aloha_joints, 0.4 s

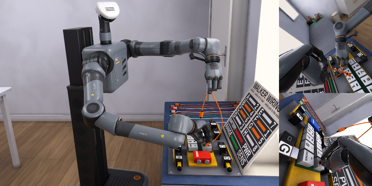R joints 15 57 -19 74 -60 56 74, 592 -299 66, 44 21 -87, 19 93 32, 0, tips 16 43 123, 24 55 125, 6 52 124, -13 47 121. L joints 93 10 -61 55 94 -64 -18, 613 -216 260, 1 -1 -100, -20 98 -1, 0, tips 17 -40 108, 24 -50 109, 6 -45 64, -14 -42 56. Torso joints 560. Base. Camera 610 -1358 623, -26 92 -30, 97 26 -5
[1.618, 0.167, -1.056, 0.955, 1.637, -1.116, -0.309, 0.00, 0.017, -0.040, 0.108, 0.024, -0.050, 0.109, 0.006, -0.045, 0.064, -0.014, -0.042, 0.056, 0.265, 0.994, -0.335, 1.298, -1.047, 0.980, 1.286, 0.00, 0.016, 0.043, 0.123, 0.024, 0.055, 0.125, 0.006, 0.052, 0.124, -0.013, 0.047, 0.121, 0.560, 0.000, 0.000, 0.000]

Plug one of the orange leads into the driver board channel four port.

[1.622, 0.160, -1.054, 0.942, 1.639, -1.119, -0.314, 0.00, 0.019, -0.050, 0.101, 0.023, -0.040, 0.102, 0.006, -0.045, 0.064, -0.013, -0.042, 0.057, 0.270, 1.008, -0.345, 1.303, -1.059, 0.979, 1.308, 0.01, 0.017, 0.036, 0.124, 0.024, 0.058, 0.125, 0.006, 0.060, 0.125, -0.014, 0.056, 0.122, 0.559, 0.000, 0.000, 0.000]
